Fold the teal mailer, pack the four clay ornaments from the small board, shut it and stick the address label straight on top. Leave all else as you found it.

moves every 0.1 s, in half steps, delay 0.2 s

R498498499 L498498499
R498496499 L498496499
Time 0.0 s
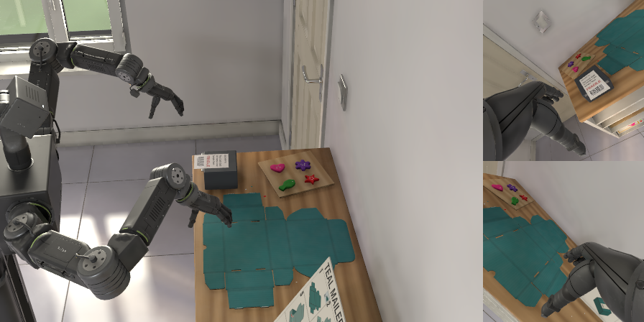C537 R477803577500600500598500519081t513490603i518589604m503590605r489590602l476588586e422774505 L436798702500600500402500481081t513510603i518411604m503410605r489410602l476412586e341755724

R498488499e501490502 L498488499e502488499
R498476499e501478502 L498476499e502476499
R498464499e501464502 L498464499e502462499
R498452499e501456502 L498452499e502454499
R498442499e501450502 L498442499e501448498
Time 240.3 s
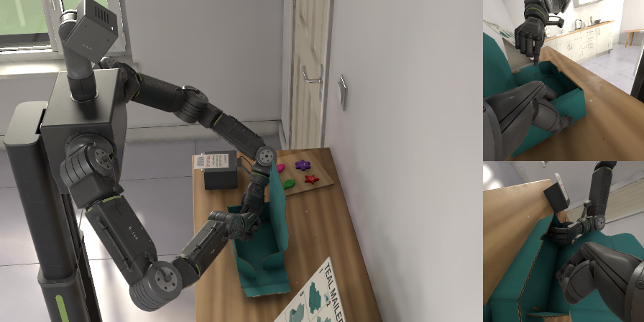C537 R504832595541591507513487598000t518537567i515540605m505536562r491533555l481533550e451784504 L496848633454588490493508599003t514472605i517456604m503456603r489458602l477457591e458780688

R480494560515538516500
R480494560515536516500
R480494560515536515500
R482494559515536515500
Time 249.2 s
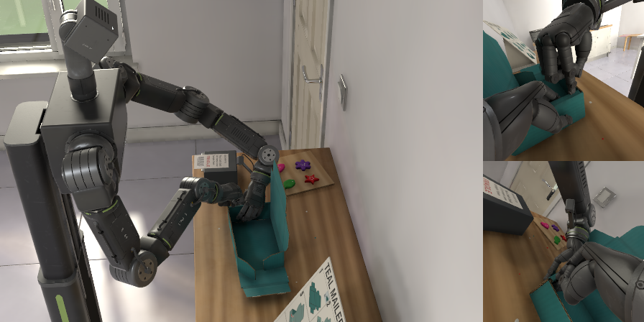C537 R491835632520597516576474560000t517537567i515538604m505536562r491533555l481533550e430811545 L496847633451587489494509599003t513469604i517453605m503454605r489456602l477457592e459780687

Lt505466479m501510495r501505498
hold
Ri499506502
Lt504468482i500520491m501509496
Ri499507502 L499522502500500508500t503474488i500516493m501507497r501504498l500501499
L498526499501500512500t502479491i500513495m501505498r501503499
L495528497502500514500t501482493i500512496l500501500e511504474
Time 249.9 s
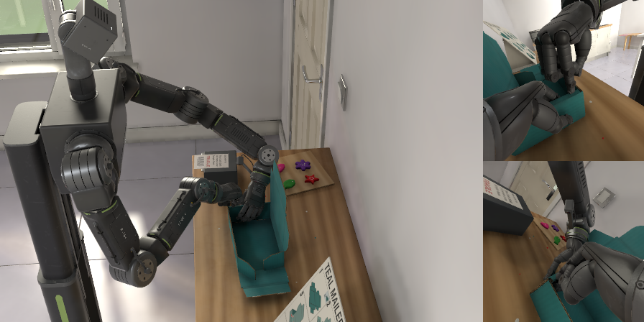C537 R491835631520596516576474560000t517537567i515539604m505536562r491533555l481533550e430811545 L496847633452587489494509599003t513469604i517453605m503454605r489455602l477457592e459780687

Ri498507502 L495530497502500514500t501484494i499510496m500504498r500502499e513504471
Ri498508502 L495530497502500514500t501485495i499509497m500503499e511506472
Lt501486495i499508497
Lt500487495i499507497m500502499r500501500
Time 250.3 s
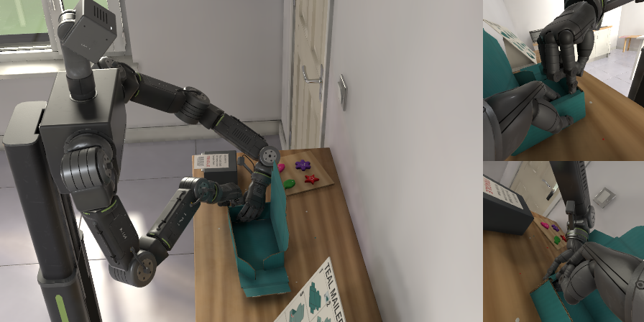C537 R491835631521597516576474560000t517537567i515540604m505536562r491533555l481533550e430810545 L496847633450586489494509599004t514471604i518453605m504454604r490456602l477457592e461779685

L494530500500502515500
Lt500487496i499506498
L494528500t500488496
R510532499 L494528500500502515500t500484495i499508497r500502499
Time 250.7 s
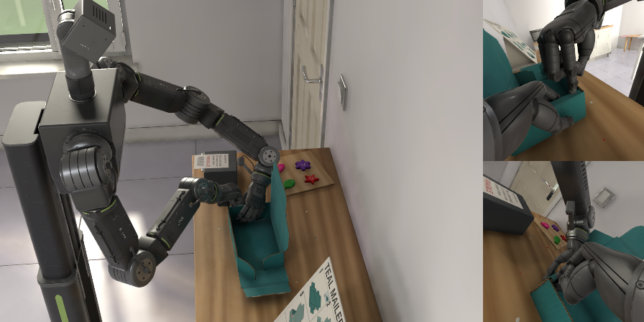C537 R491835631521597516576474560000t517537567i514540604m505536562r491533555l481533550e430810545 L496847633451586489494509599005t514471604i518454605m504455604r489456602l477457592e461779685

R508526500 L496522501499502513500t502473488i499514494m500505498r501503499
R507512496499500502500 L499516502499500511500t504463480i499520490m500509496r501505498
R506482477 L501510502498500509500t504463479
R508452454499496498500i498508502e514492454 L502506501
R513446438496486493500i499504501 L502506499498498509500
